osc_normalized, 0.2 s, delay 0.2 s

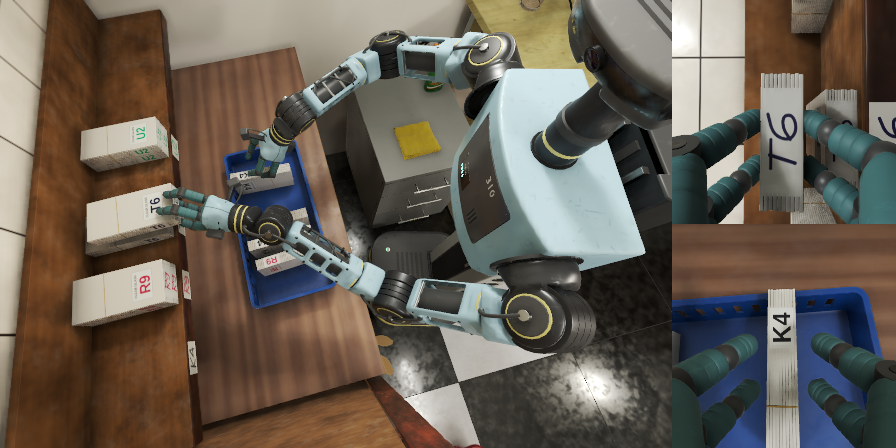R 601 -171 126, 60 13 -79, 22 -98 0, 35, tips 18 -25 131, 19 26 131, -19 25 131, -19 -25 131. L 724 17 271, 99 -16 3, 3 1 -100, 20, tips 19 17 130, 19 -20 131, -19 -19 131, -19 18 130. Base. Camera 374 262 857, 1 -34 -94, -100 -1 0

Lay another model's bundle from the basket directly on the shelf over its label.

[-0.004, 0.006, -0.149, 0.012, -0.006, 0.014, 0.38, 0.000, 0.000, 0.000, 0.000, 0.000, 0.000, 0.000, 0.000, 0.000, 0.000, 0.000, 0.000, -0.007, 0.012, -0.059, -0.005, 0.007, -0.007, 0.90, 0.003, 0.066, 0.035, 0.000, -0.102, 0.070, 0.000, -0.097, 0.072, 0.000, 0.096, 0.064, 0.000, 0.000, 0.000]
